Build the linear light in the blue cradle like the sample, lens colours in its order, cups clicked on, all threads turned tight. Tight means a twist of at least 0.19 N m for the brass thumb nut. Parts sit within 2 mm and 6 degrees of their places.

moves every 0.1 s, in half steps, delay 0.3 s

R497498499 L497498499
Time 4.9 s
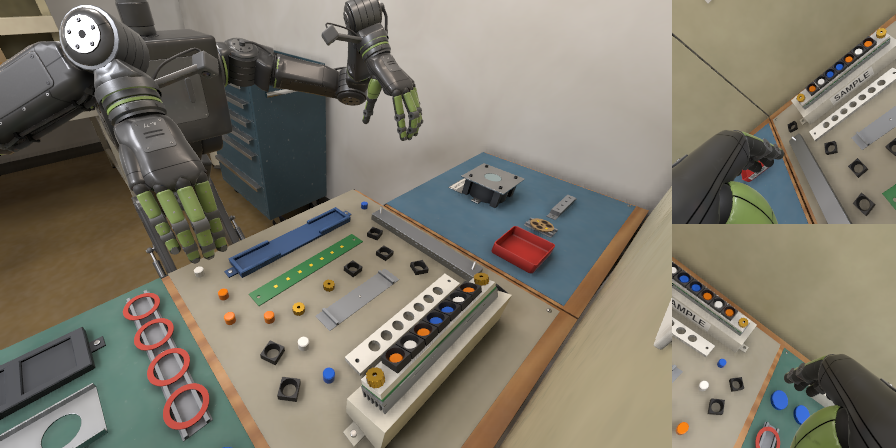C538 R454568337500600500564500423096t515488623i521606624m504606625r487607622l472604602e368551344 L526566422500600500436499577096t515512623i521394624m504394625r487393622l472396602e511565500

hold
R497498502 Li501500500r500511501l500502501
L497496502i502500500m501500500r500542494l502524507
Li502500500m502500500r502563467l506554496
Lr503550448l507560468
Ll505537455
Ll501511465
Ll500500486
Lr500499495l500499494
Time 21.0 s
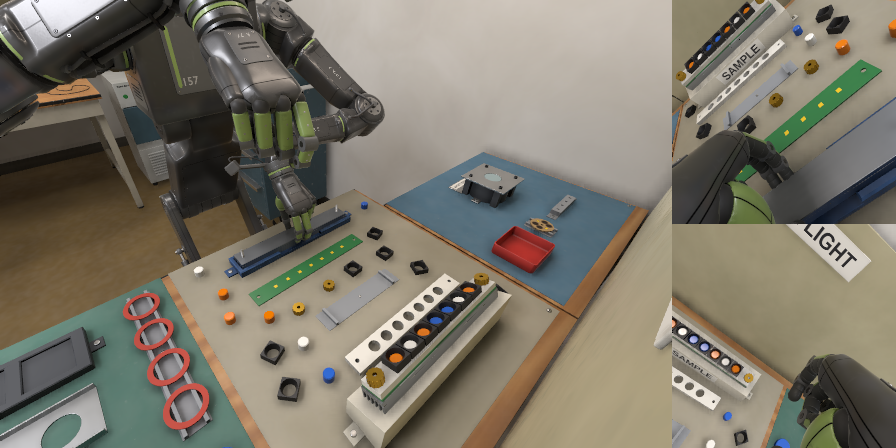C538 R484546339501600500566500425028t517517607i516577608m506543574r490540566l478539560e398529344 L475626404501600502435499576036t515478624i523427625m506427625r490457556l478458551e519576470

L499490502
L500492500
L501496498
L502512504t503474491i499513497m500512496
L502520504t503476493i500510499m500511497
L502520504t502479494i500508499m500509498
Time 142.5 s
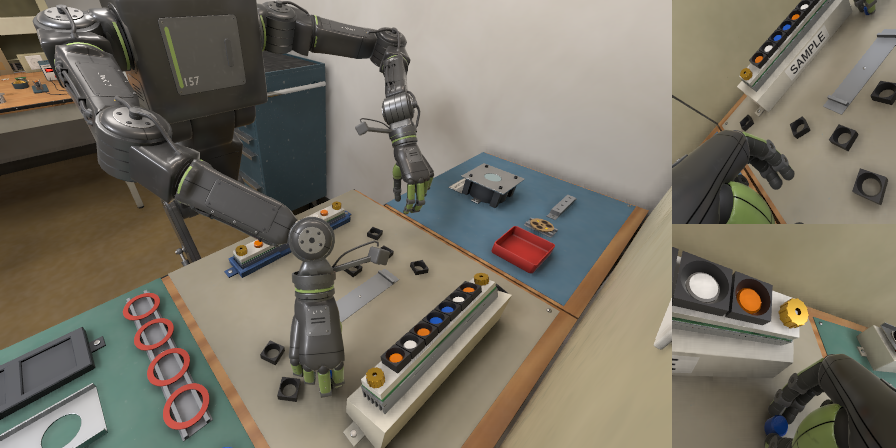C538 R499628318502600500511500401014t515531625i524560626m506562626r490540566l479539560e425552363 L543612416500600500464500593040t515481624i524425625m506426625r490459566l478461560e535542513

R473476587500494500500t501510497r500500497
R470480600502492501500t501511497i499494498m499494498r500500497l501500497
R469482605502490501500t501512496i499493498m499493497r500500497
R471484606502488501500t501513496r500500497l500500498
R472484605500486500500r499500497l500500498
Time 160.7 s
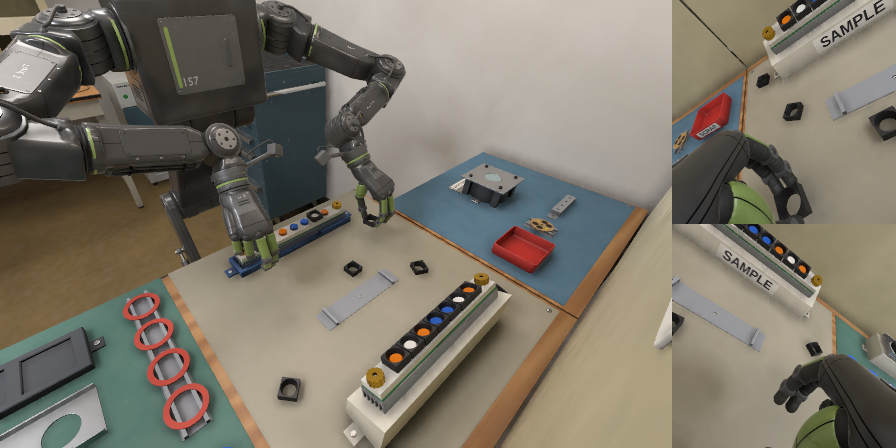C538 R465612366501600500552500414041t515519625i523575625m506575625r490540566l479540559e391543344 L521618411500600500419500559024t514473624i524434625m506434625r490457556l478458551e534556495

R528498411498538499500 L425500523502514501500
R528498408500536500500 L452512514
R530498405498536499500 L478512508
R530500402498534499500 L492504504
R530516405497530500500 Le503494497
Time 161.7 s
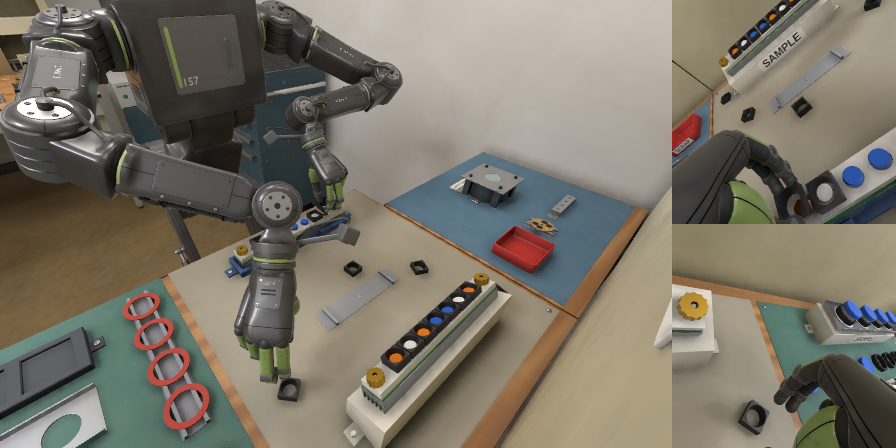C538 R483616316501600500490500401040t515519625i523575625m506575625r490540566l479540559e411546351 L494615420500600500434500575024t514473624i524434625m506434625r490457556l478458551e532561492

hold
hold
hold
hold
hold
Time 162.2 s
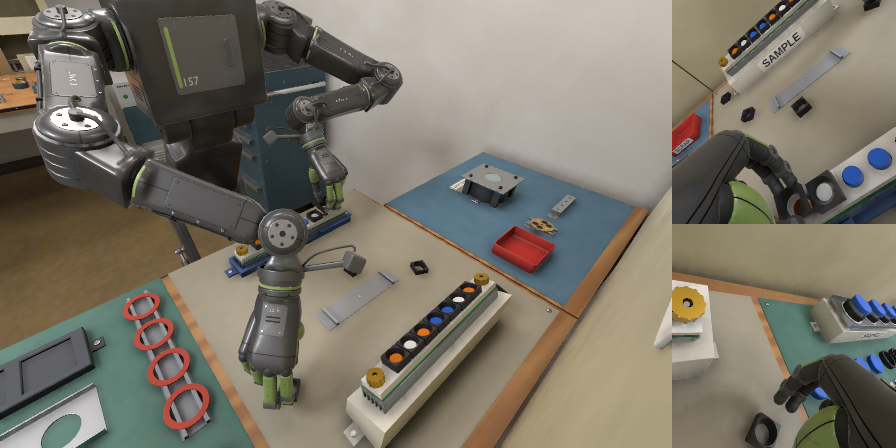C538 R484622312501600499488499401040t515519625i523575625m506575625r490540566l479540559e414549354 L494616420500600500434500575024t514473624i524434625m506434625r490457556l478458551e532561492

R496498502
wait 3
R497510500 L497506500
R497524500 L497512500
R496530502501500498500 L496516502
R497526500t500507500i500494500m500494500 L497514500498500499500
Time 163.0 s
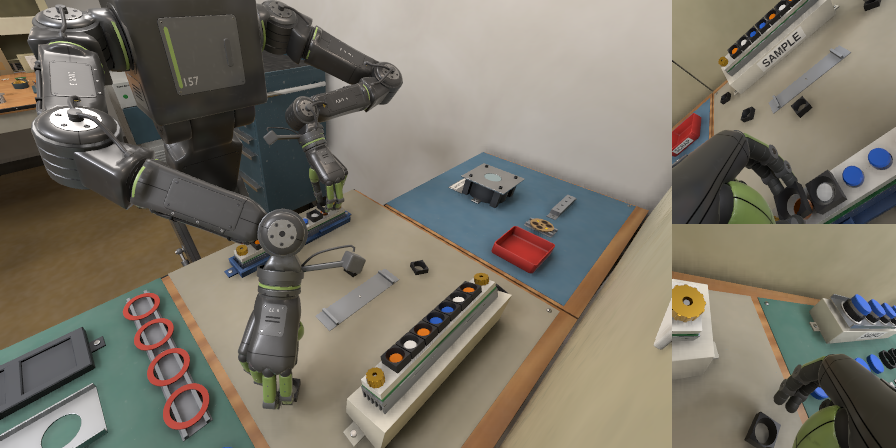C538 R484622312501600499488499401040t515519625i523575625m506575625r490540566l479540559e414550354 L494616420500600500434500575024t514473624i524434625m506434625r490457556l478458551e532561492

R499516502500500500500t500513500i500488500m500488500 L499514502498498499500
R499506502t500512500i500488500m500488500 L499514504
Rt500509500i500490500m500491500 L499518504500496500500
R499502502t501512496i499496498m499496498r500501499l500500499 L498524506
Rt503525491i498492496m499492495r500500497l500500497 L499528507503496500500
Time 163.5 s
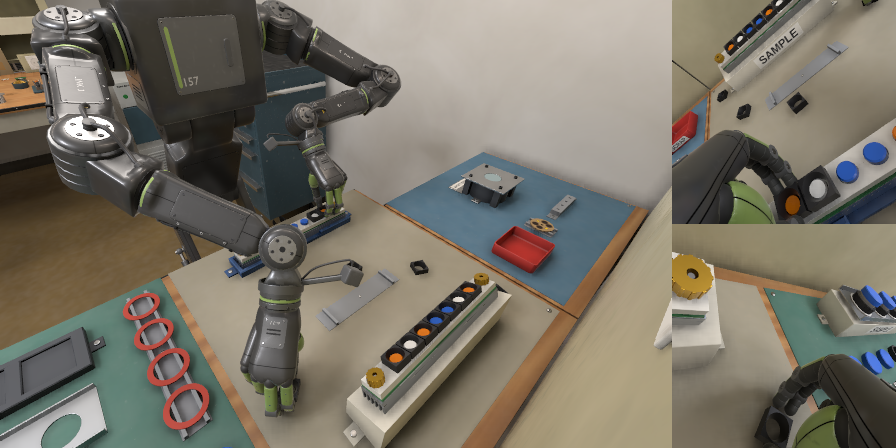C538 R483629312501600500488500401029t515525625i524569626m506569625r490540566l479540559e415553356 L494619420501600500434501575024t514474624i524435625m506434625r490457556l478458551e531563493

R499502502t504534486i498487494m499488493 L499530507
Rt504531488i498485495r500500497l501500497 L499528507504498501500
Rt503531488i498483495m499484494r500500497
Rt503530488l501501498
Rr500500497l500500498
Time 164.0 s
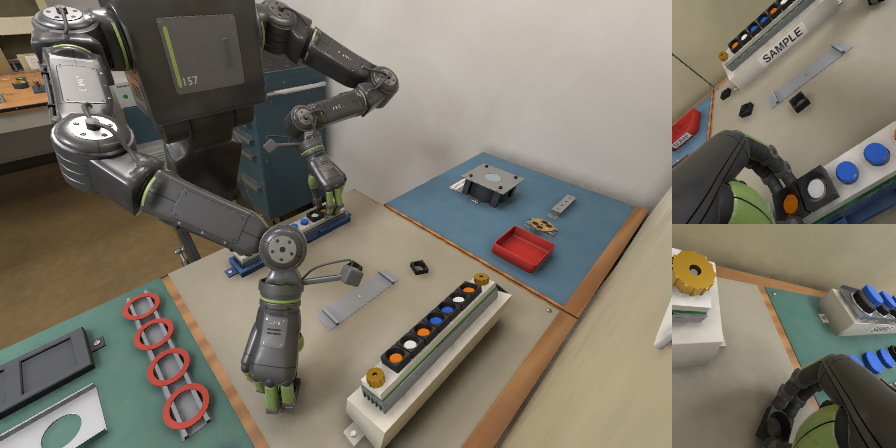C538 R483629313501600500488500401024t515528624i524567625m506567625r490540563l479540557e416553356 L494620420502600498432502573024t514474624i524435625m506435624r490457556l478458551e531564493

hold
Rt503531488m500485494r500501497l500500498 L498514506504502501500
R500496500 L496504505504506501500t503477493i499511497m500510497
R499480502 L496500505t501492498i499504499m500504499
R496462507r500501499l500501499 L495500503t500501500i500499500m500499500
R489452535500498500500 L495498503t499503500i500497500m500497500e503496497
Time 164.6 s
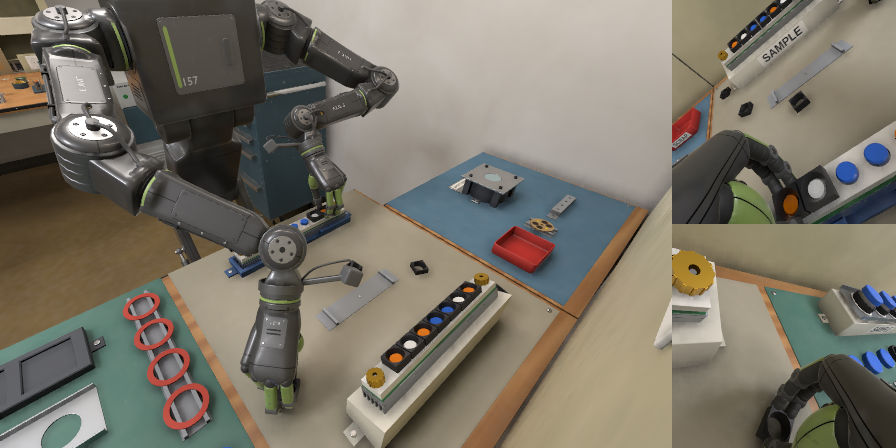C538 R483629312501600500488500401024t515528624i523567625m506567625r490540559l479540553e416553356 L494620420501600499432501574024t514474624i524435625m506435624r490457556l478458551e531564492

R482454568500494500500 L496494502t499504500i500495500m500495500e504492495
R476468590500486500500r499501499l500501499 L503480497t500506500i500493500m500492500r500502504l500502504e507486495
R477480598501476498500m499483493 L513466490t501504500i500494500r500501503l500501503
R478490597503468500500 L540466471500504500500m500497500r500502507l501502506
R479490593502464501500t503526490i498484495m499481491r500501499 L564472452500510500500t501500500r500501504l501500503
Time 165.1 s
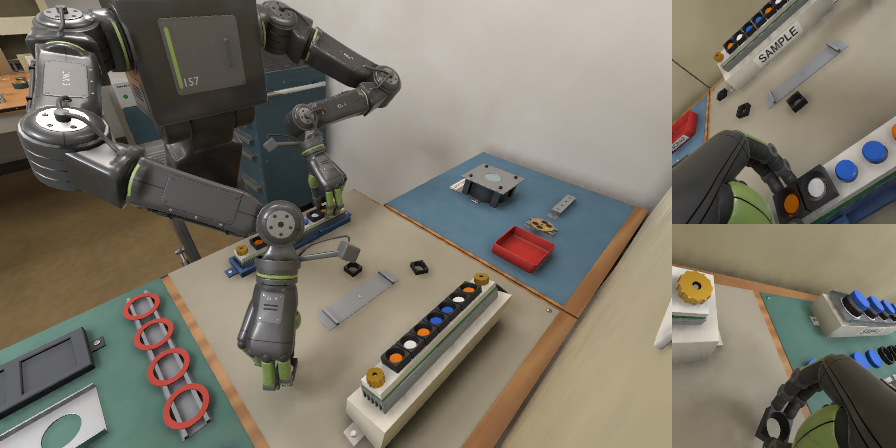C538 R482621319501600499490500401019t515531624i523564625m506567625r490541557l478541552e410548351 L494620420501600501434500575031t514477624i524432625m506431625r490457556l478458551e531563492

R479490587502464501500 L579484441500516500500r500500504l500500503
R479490584502466501500 L583492439500520500500r500500502l500500502e513462503
R479490584502466501500 L584496438497524500500r500500502e511466499
R480490583503464500500 L583496439497524500500r500500502e508474491
R479492584503464500500 L582498441498524499500r500500502l501500501e506480481
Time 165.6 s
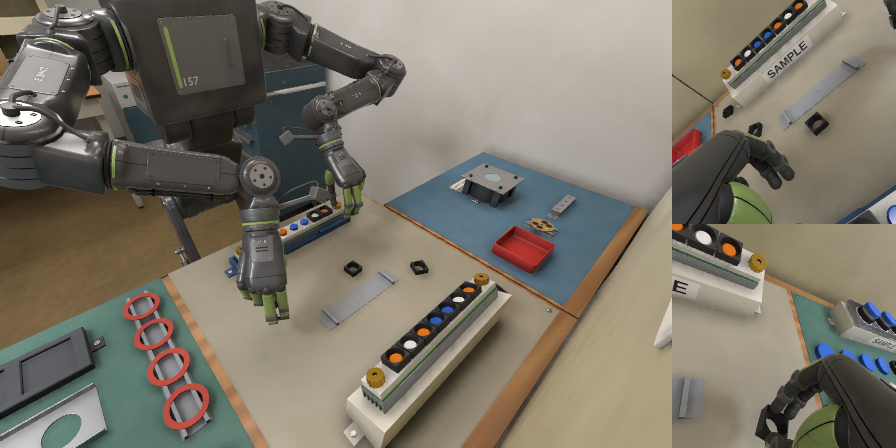C538 R476617344502600500518500402019t515532623i523565626m505567626r490543556l478542551e400546347 L506613411500600501439499579040t515481624i524426625m506426625r490459563l478460557e534555493

R479490587500466500500 L580498439498526499500r500501501e503482471
R477488593500466500500 L580500439498524499500e501484462
R477488598502468501500 L580502439498522499500
R477490598502476501500 L575518445498520499500
R478492594500486500500 L564534452498516499500
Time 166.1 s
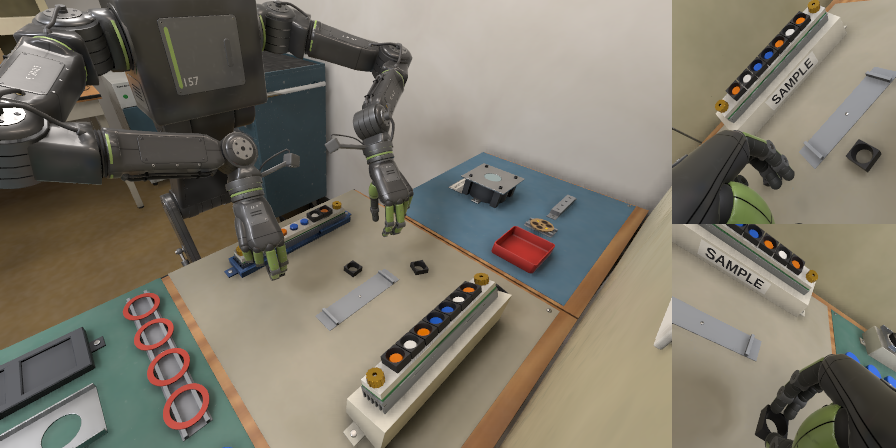C538 R470615367501600501549500413019t515532623i523565626m505567626r490543556l478542551e396545346 L529613394500600501459499591040t515481624i524426625m506426625r490459566l479461559e537548489

R482502571500494500500 L540544471
R488514545 L516544487
R493512520 L501528498
Rt502525490
R497498500
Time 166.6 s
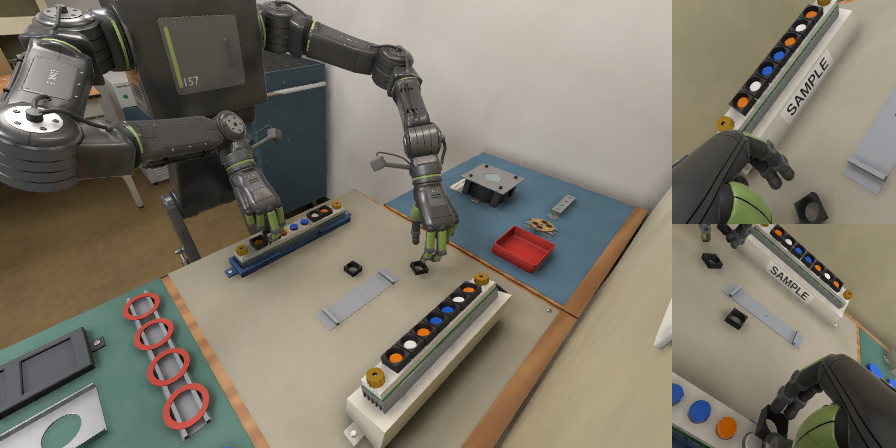C538 R464613391501600501565500424019t515532623i523565626m505567626r490543556l478542551e404548349 L548619380500600500473500596040t515481624i524426625m506426625r490460566l479460559e535549477

hold
hold
hold
Rt503525491m500480490 L496498502
hold
hold
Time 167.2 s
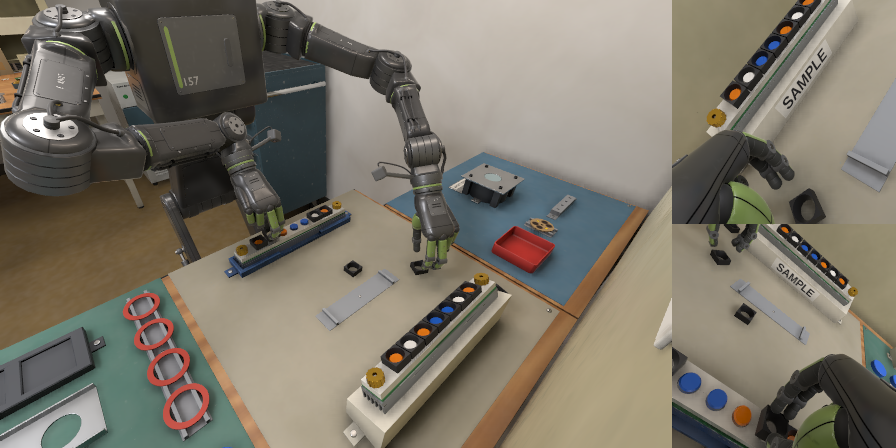C538 R463615394501600501565500424019t514532623i523565626m505567626r490543556l478542551e405550350 L549622380500600500473500596040t515481624i524426625m506426625r490460566l479460559e534551476

hold
R497504497 L496510502
R494508495498500499500 L496524502
R495512496 L497530500
R497514497 L497528500t500495500i500505500m501505500
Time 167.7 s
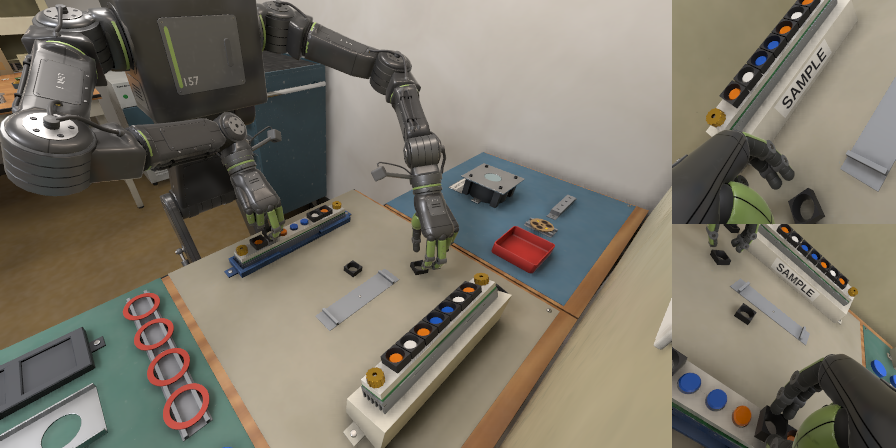C538 R463615394501600501565500424019t514531624i523563625m507567626r490543556l478542551e405550350 L548623380500600500473500596040t515481624i524426625m506426625r490460566l479460559e534551476

R496516502 L497516500t500488500i500511500m501511500
R493522502500502500500t504527490i499487495 L497506500i500511500m500511500
R492528501502504501500 Lt500490500i500511500m500511500
R489532501t505530487m499485494 Lt501495498i499501499m499501499
R489536501 Lt503482494i498506497m499505496r500500498l500500498
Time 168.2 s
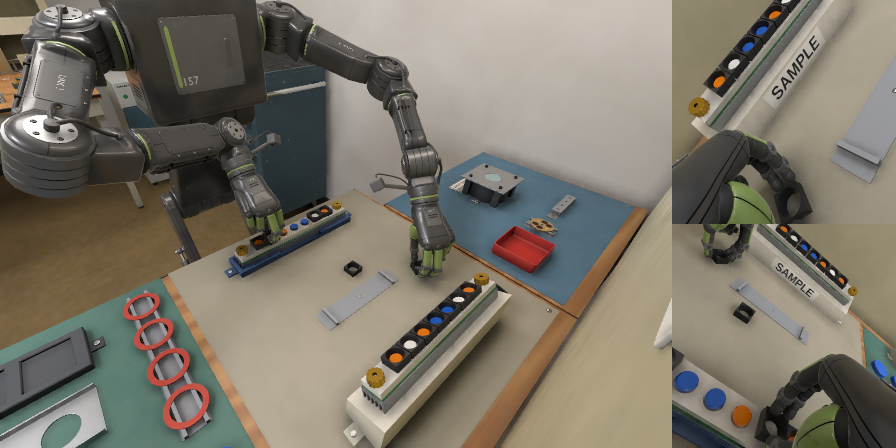C538 R464617393502600500565498424019t513530624i523563625m507566625r490543556l478542551e405551350 L548629380500600500473500596030t515476624i524431625m507431625r490460566l479460559e532554474

R487540502503502505500 Lt504470489i498511496m499510494r500500497
R487540502 Lt504470489i498514496m500513495r500500497l500500497
Li498516495m500515494r500500497
Lr500500497l501499498
Lr500500497l501499498
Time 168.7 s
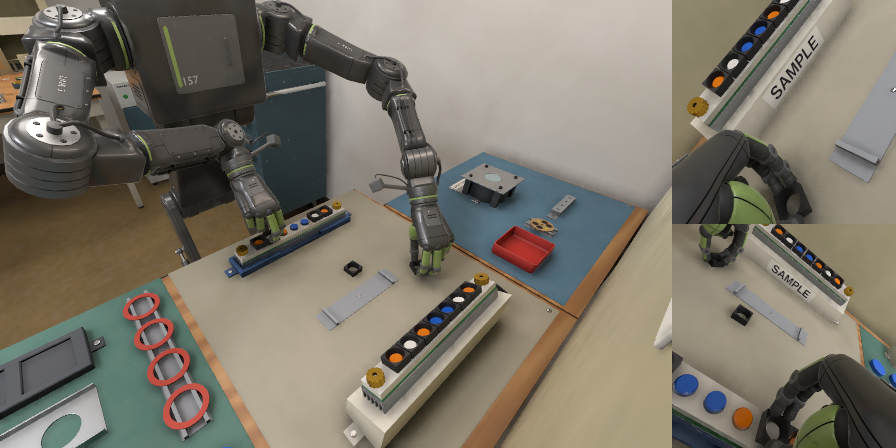C538 R464617393505600499563496422020t512527624i523561624m507564623r490543556l478542551e405552351 L548630380500600500473500596025t515473624i524433625m506433624r490460564l479460557e532555474

Lt503471489m499514495r500500497l500499498
hold
L501500498r500499497l500500498
L503500497
hold
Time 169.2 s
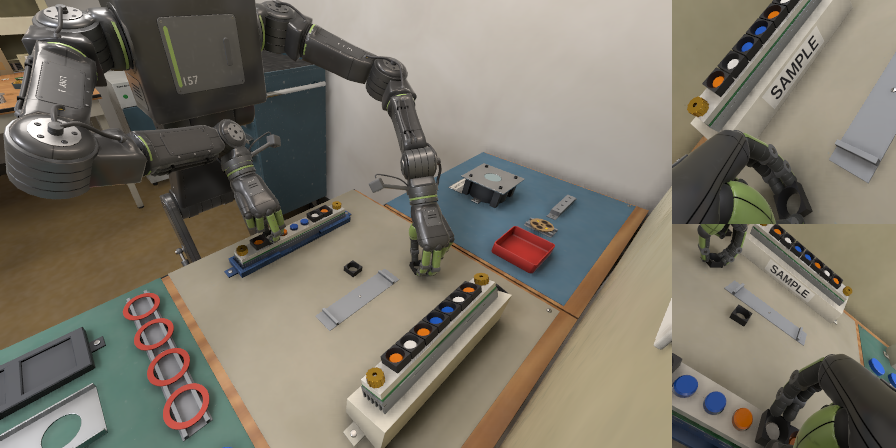C538 R464617393505600499563496422020t512527624i523560623m507564623r490543556l478542551e405552351 L548630380500600500473500596024t515473624i524433625m507434625r490460560l479459554e532555474

Lr499499499l500499499
hold
hold
R486540504504506508500t508542481i498485495m499483493 Lr500498499
R486542504504512508500t508544479i498484494m499481492
Ri497483494
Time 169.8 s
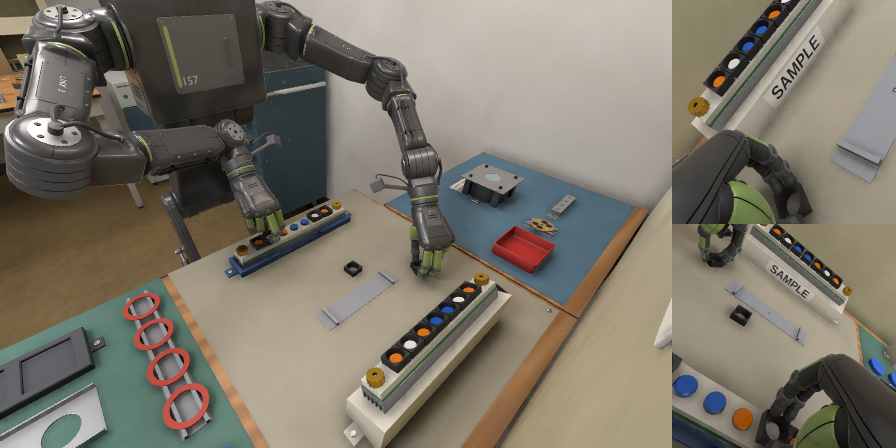C538 R464617393505600499563496422020t512527624i523561623m507564623r490543556l478542551e405552351 L548629380500600500473500596024t515473624i524433625m507433625r490458556l478458551e532555474

R486542504506504508500
hold
hold
hold
hold
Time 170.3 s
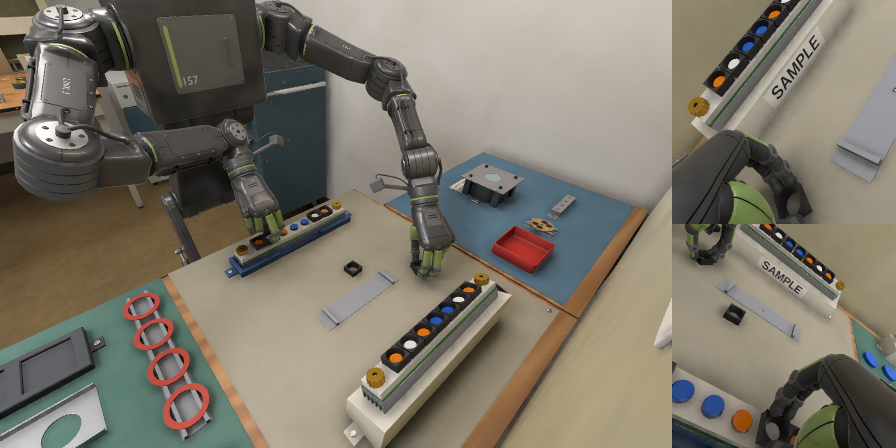C538 R464617393506600498558495418020t511527624i524560623m508565623r490543556l478542551e406554352 L548629380500600500473500596024t515473624i524433625m507433625r490457556l478458551e532555474

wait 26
Lm498515494
hold
hold
hold
hold
hold
hold
hold
Lt502471489
hold
hold
hold
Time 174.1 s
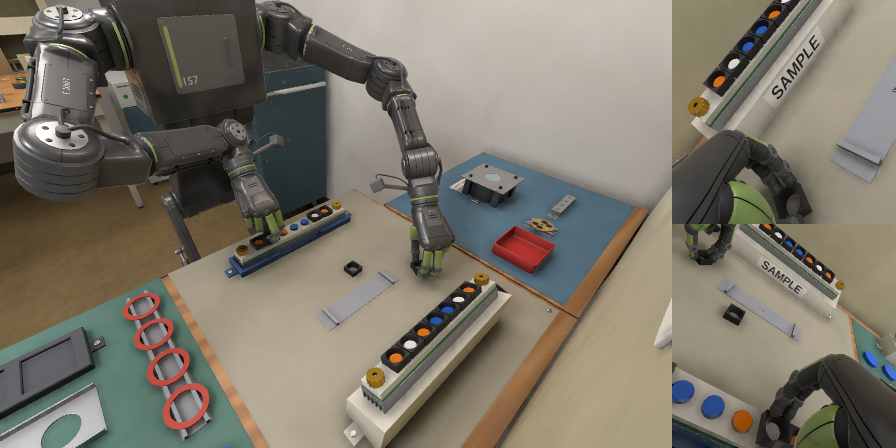C538 R464617393506600498558495418020t511527624i524560623m508565623r490543556l478542551e406554352 L548629380500600500473500596024t515473624i523433625m505434625r490457556l478458551e532555474

hold
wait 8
R492524504505490510500t505524493i498492498m498490497
R497508503505482510500t500501500i500499500m500499500
R499502502505486507500t500497500i500501500m500502500
R497496503t499496500i501504500m501504500
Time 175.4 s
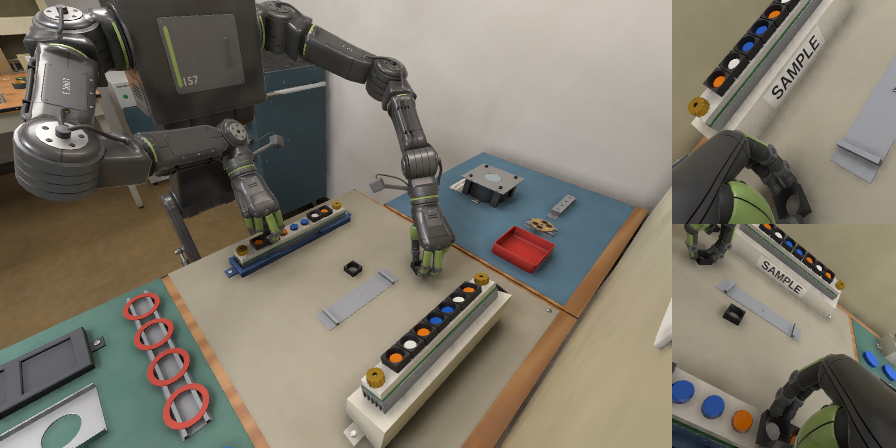C538 R464617393505600498558495419020t511528624i524560623m508565623r490543556l478542551e406554352 L548629380500600500473500596024t514473624i523433625m505434625r490457556l478458551e532555474

R493488505t501491499i501512501m500512501r500499502l500499501
R495480506t503492500i500516501m499508501r500498506l501498505
R496484505t503496500i500509501r500499504l500499503 Lt502471490
Rr500499503l501499505
Rt501501501m499500501r500499505l501499504
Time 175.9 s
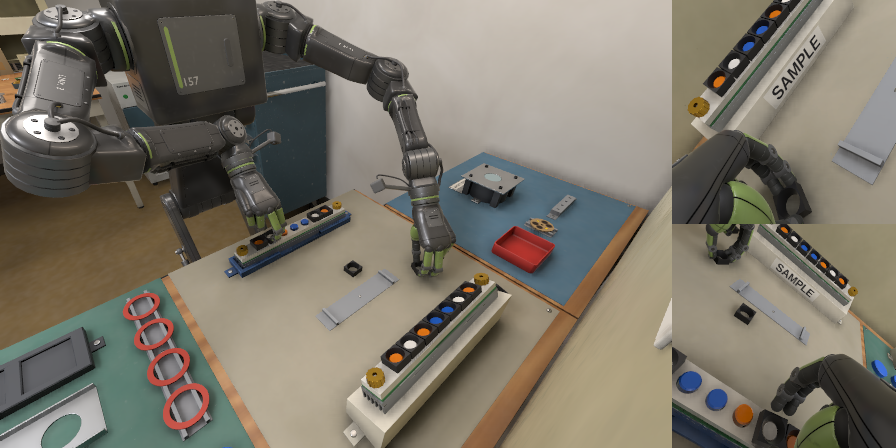C538 R464616394502600501565499424036t511520624i524568624m508573624r490542557l478541552e405551350 L548630380500600500473500596024t514473624i523434625m505434625r490457556l478458551e532555474

Rt501501500
R499500502500498500500t501502500m499500500r500500504l500499503
R499510502500496500500t501506499i499498500m500498499r500501501l500500501
R498518499500492500500t501503500i500498500m500498500r500500501l500500501
R498520499t501509499i499496500m500495499r500500499l500500499
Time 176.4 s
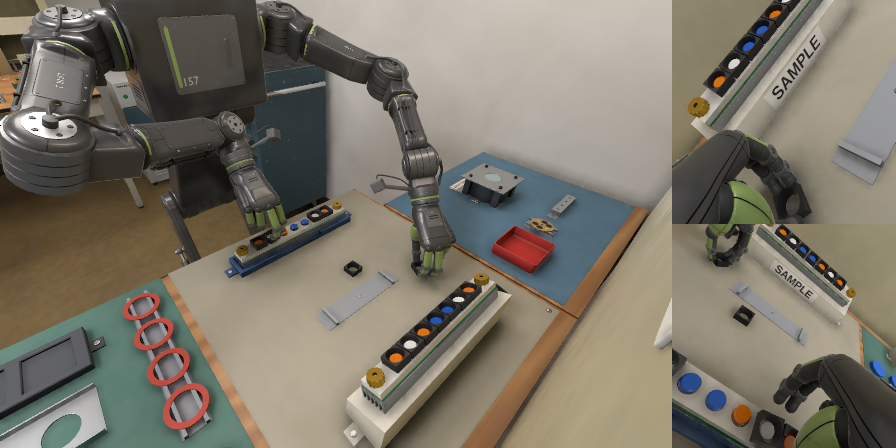C538 R463614394502600501565500424041t514518624i524575625m506575625r490540565l479539558e405550350 L548630380500600500473500596024t514473624i523434625m505434625r490457556l478458551e532554474

R497516500t500499500i500501500m500501500r500500501l501500500
R499508502i500500501m500501500
R499502502t500496501i500501500m500501501r500500501l500500501
hold
Rt500505501i500493500m500495501
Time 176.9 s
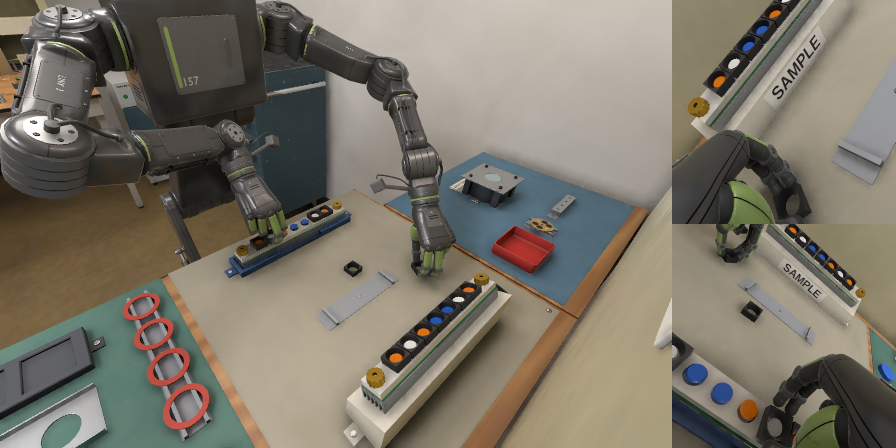C538 R463619394501600501568500426033t515524624i523572625m506572625r490540566l479539559e404551350 L548630380500600500473500596024t514473624i523434625m505434625r490457556l478458551e532554474

Rt500512500i500489500m500488500
Rt500513500i500488500m500487500
Rt500506498i500496499m500497498
Rt502518494i499493497m499493495r500500498l501500498
Rt503529489i498488495m499488493r500500497l501500497
Rt503531488i498485495m499485494r500500497
